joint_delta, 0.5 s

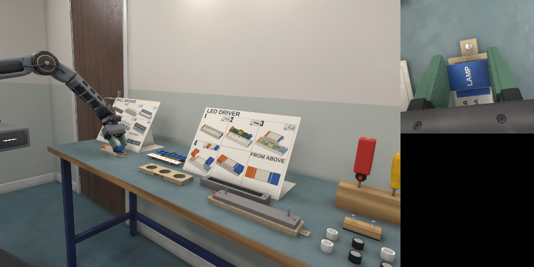R joints -71 67 68 130 -53 119, 358 503 57, 59 -15 -79, -24 -97 0, 43. Torso joints 548. Base. Camera 1188 -385 351, -40 90 -19, 91 41 5

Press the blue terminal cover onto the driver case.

R499510494499504500490 B500500500
